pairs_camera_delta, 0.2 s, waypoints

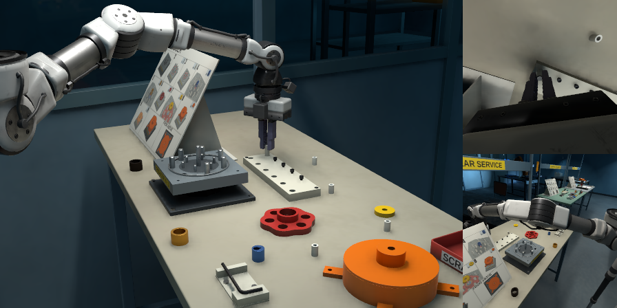R 91 -25 1406, 2 94 33, 84 17 -52, 11. Base. Camera 490, -3 -94 -33

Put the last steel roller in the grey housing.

position x=-4 y=-17 z=-10 rotation rx=+0.0 ry=+0.0 rz=-0.1 grip=-4 | base forward=+0 left=+0 turn_left=+0.0
